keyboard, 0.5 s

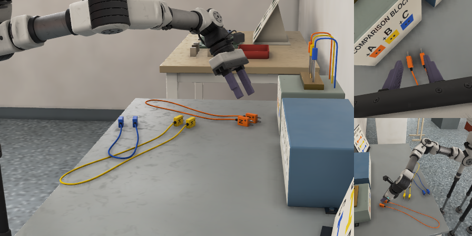R 183 363 1493, 42 82 -38, -66 0 -75, 44. Camera 452, 0 28 96, 100 2 0

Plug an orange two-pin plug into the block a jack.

> d3 f7 s4 k2 j1
